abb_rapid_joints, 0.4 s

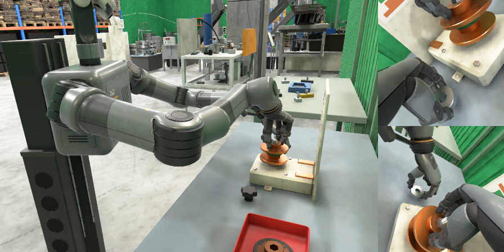R joints 73 44 -66 99 66 -57 29, 625 31 134, 1 1 -100, 72 70 1, 38, tips 17 17 124, 26 72 125, 6 71 125, -14 43 57. L joints 42 48 -39 93 65 -61 -2, 657 167 34, -1 -1 -100, -75 66 0, 38, tips 16 -17 124, 26 -72 125, 6 -71 124, -13 -42 57. Torso joints 582. Base. Camera 416 -822 501, -8 94 -34, 100 7 -4
T_ROB_R: MoveAbsJ [72.5,43.7,-66.3,99.1,65.7,-57.4,29.0], vmax, fine, tool0;
T_ROB_R: g_MoveTo 38.3;
T_ROB_R: Set_thumb [17.0,17.0,123.6];
T_ROB_R: Set_index [25.8,72.4,124.7];
T_ROB_R: Set_middle [5.6,71.2,125.0];
T_ROB_R: Set_ring [-13.6,43.0,56.7];
T_ROB_L: MoveAbsJ [41.6,47.6,-38.5,92.7,64.5,-60.7,-2.0], vmax, fine, tool0;
T_ROB_L: g_MoveTo 38.3;
T_ROB_L: Set_thumb [16.4,-16.5,123.6];
T_ROB_L: Set_index [25.8,-72.0,124.9];
T_ROB_L: Set_middle [5.6,-70.8,124.3];
T_ROB_L: Set_ring [-13.4,-41.7,57.4];
Set_torso [582.5];
Set_base [0.0,0.0,0.0];

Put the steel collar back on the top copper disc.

T_ROB_R: MoveAbsJ [73.3,44.3,-66.4,99.5,66.5,-57.5,29.1], vmax, fine, tool0;
T_ROB_R: g_MoveTo 65.6;
T_ROB_R: Set_thumb [16.9,5.0,123.6];
T_ROB_R: Set_index [27.1,88.1,124.7];
T_ROB_R: Set_middle [5.6,87.3,124.9];
T_ROB_R: Set_ring [-13.5,40.0,64.5];
T_ROB_L: MoveAbsJ [43.7,48.7,-37.1,95.2,65.6,-64.2,0.2], vmax, fine, tool0;
T_ROB_L: g_MoveTo 23.8;
T_ROB_L: Set_thumb [21.4,-55.5,110.5];
T_ROB_L: Set_index [23.8,-51.1,119.0];
T_ROB_L: Set_middle [5.6,-52.3,117.3];
T_ROB_L: Set_ring [-13.3,-41.6,57.7];
